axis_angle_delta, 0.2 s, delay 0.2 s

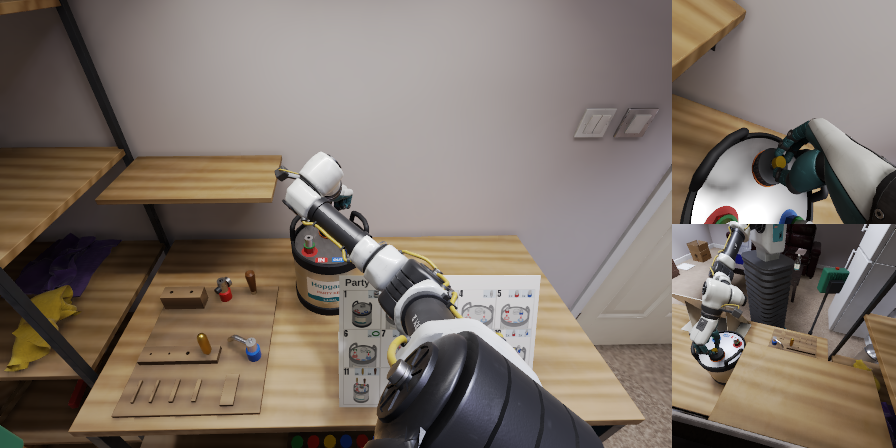R 445 -650 239, 1 1 -100, 31 -95 0, 12, tips 14 33 124, 24 60 125, 6 60 124, -10 42 56, -22 42 51. Base. Head -56 38. Camera 39 -77 772, 44 -65 -62, -83 -56 0

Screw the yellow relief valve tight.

position: 0.2 0.1 -0.1; rotation: 0.00 0.02 -1.00 43.2; gripper: 0.0; thumb: 0.3 1.1 -0.3; index: -0.1 -0.4 -0.1; middle: 0.0 -0.1 -0.1; ring: 0.0 -0.1 0.0; little: 0.0 0.0 0.0
base: 0.0 0.0 0.0
